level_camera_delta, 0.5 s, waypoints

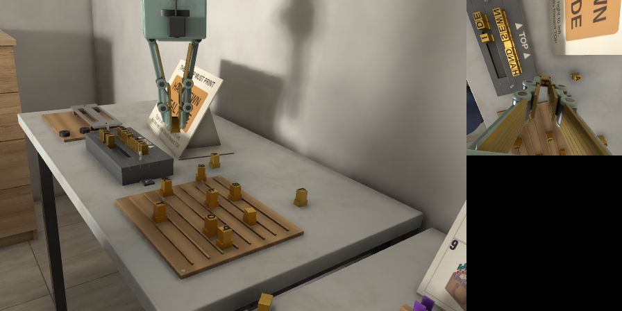R -109 252 854, 2 100 1, 97 -2 24, 15. Camera 369, 2 36 93, 100 -6 0

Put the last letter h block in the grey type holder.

R372506516499460502485
